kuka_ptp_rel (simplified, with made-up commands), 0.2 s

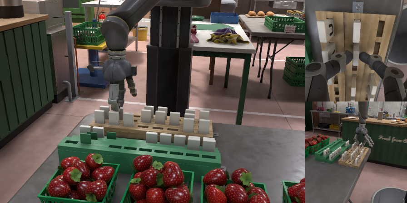R joints -32 78 -47 114 84 53 83, 493 -92 72, 2 0 -100, -100 -3 -2, 11, tips 0 -19 176, 30 124 157, 0 16 178, -30 121 160. Torso joints 925. Base. Camera 1423 217 500, -91 -18 -38, -20 98 2

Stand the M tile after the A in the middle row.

GRIP(0.0)
SET_thumb({thumb_x 0.0, thumb_y 0.1, thumb_z 0.0})
SET_middle({middle_x 0.0, middle_y -1.1, middle_z -0.8})
